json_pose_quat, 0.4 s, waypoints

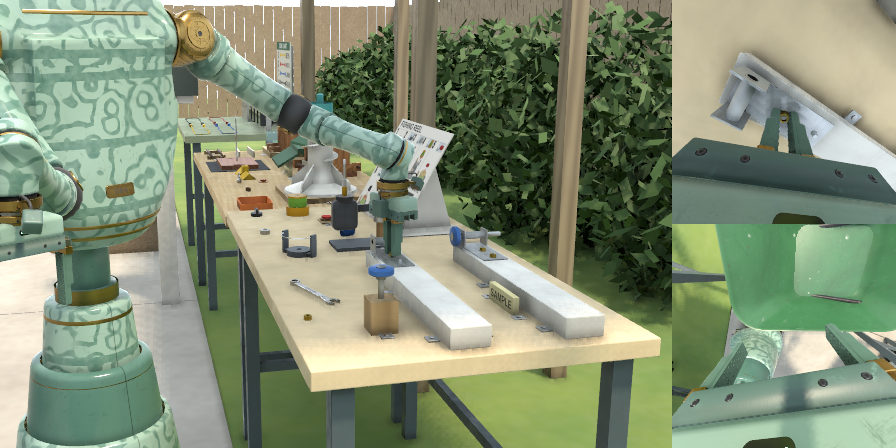R 429 -339 155, 0 0 -100, 0 -100 0, 110. L 384 516 60, 0 1 -100, 97 -22 -1, 12. Base. Camera 1473 -839 511, -66 72 -22, 73 68 0
{"right": {"position": [0.429, -0.339, 0.155], "rotation": [0.000, -1.000, 0.000, 0.000], "gripper": 0.110}, "left": {"position": [0.384, 0.516, 0.060], "rotation": [0.006, -0.782, -0.623, -0.003], "gripper": 0.012}, "base": [0.000, 0.000, 0.000]}

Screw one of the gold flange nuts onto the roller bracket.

{"left": {"position": [0.385, 0.515, 0.060], "rotation": [0.004, -0.979, -0.205, 0.002], "gripper": 0.010}}
